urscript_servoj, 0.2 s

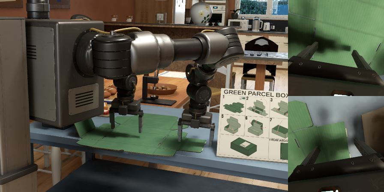R joints 95 28 -122 86 -51 2 -49, 606 -242 817, 15 10 -98, 30 -95 -5, 110. L joints 97 -3 -119 91 -65 -2 21, 519 31 839, 16 7 -98, 30 -95 -2, 110. Torso joints 713. Base. Camera -697 -875 1314, 81 55 -22, 56 -83 2
servoj([1.6540, 0.4905, -2.1371, 1.4951, -0.8868, 0.0317, -0.8493]) # right
rq_move(0) # right
servoj([1.7003, -0.0500, -2.0787, 1.5939, -1.1390, -0.0374, 0.3701]) # left
rq_move(0) # left
set_torso([0.713])
set_base([0.000, 0.000, 0.0000])

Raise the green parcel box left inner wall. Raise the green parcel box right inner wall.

servoj([1.6497, 0.4838, -2.1323, 1.5023, -0.8892, 0.0256, -0.8332]) # right
servoj([1.6551, -0.0695, -2.1013, 1.5419, -1.0928, -0.0644, 0.3489]) # left
set_base([0.000, 0.000, 0.0002])
